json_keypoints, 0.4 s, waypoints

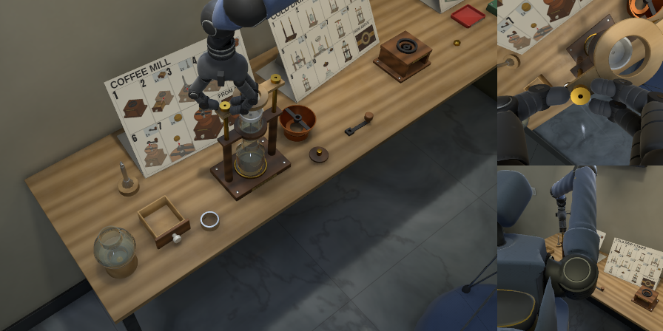R 971 -69 1097, 0 0 -100, -98 -19 0, 25, tips 0 -25 159, 15 22 160, -15 23 160. Base. Camera 706 772 2059, 14 -58 -81, -97 -24 0
{"arm": {"points": [971.3, -69.0, 1217.0, 993.0, -64.7, 1096.9, 948.9, -73.2, 1097.0], "thumb": [0.0, -24.7, 158.5], "index": [15.2, 22.5, 160.0], "middle": [-15.2, 22.9, 160.2]}, "base": [0.0, 0.0, 0.000]}

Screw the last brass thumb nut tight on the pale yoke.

{"arm": {"points": [970.4, -67.2, 1217.1, 982.5, -48.4, 1097.0, 957.1, -85.7, 1097.1], "thumb": [0.0, -24.6, 158.5], "index": [15.2, 21.8, 159.7], "middle": [-15.2, 23.4, 160.2]}, "base": [0.2, 0.1, 0.000]}
